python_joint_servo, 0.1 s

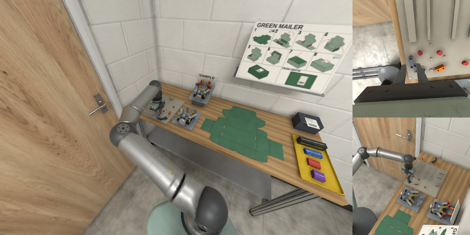R joints -41 74 -87 80 74 90 103, 645 13 49, 0 0 -100, 62 -78 0, 27. Torso joints 479. Base. Head -21 44. Camera 9 120 627, 67 -26 -69, -36 -93 0
arm.servo_j([-0.708, 1.296, -1.518, 1.393, 1.292, 1.574, 1.796])
arm.gripper.move(0.027)
torso.move(0.479)
base.move(0.000, 0.000, 0.000)
head.move(-0.365, 0.766)

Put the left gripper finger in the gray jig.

arm.servo_j([-0.713, 1.298, -1.518, 1.402, 1.296, 1.562, 1.792])
head.move(-0.362, 0.765)
